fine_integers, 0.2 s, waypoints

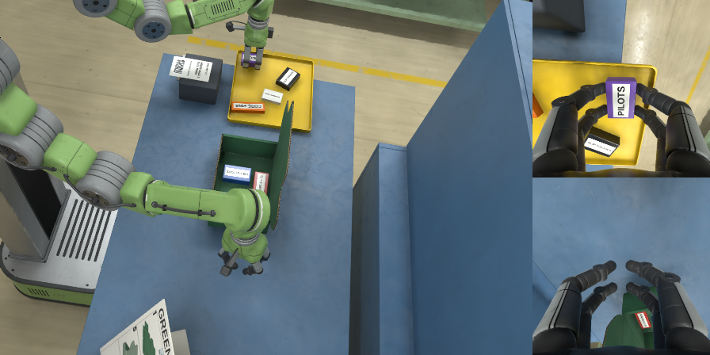R 602 -304 951, 8 0 -100, -94 33 -8, 12, tips 19 -14 146, 18 14 146, -18 15 146, -18 -14 146. L 541 399 857, 0 0 -100, -6 100 0, 35, tips 19 25 146, 18 -26 146, -18 -25 146, -18 25 146. Base. Camera 553 -748 2064, 6 52 -85, 98 11 13
60236,-30413,95101,-17823,25022,-751,1232,1870,-1407,14625,1842,1425,14644,-1842,1454,14616,-1842,-1417,14631,54062,39934,85668,1000,-31369,37,3450,1874,2460,14601,1842,-2590,14619,-1842,-2531,14607,-1842,2524,14614,0,0,0

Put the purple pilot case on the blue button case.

60201,-30429,95110,-17817,25016,-749,1271,1867,-1418,14626,1842,1467,14616,-1842,1488,14628,-1842,-1477,14637,54127,37849,88565,989,-31354,36,1995,1873,1124,14149,1842,-575,13965,-1842,-678,13997,-1842,596,13955,-7,-6,-2
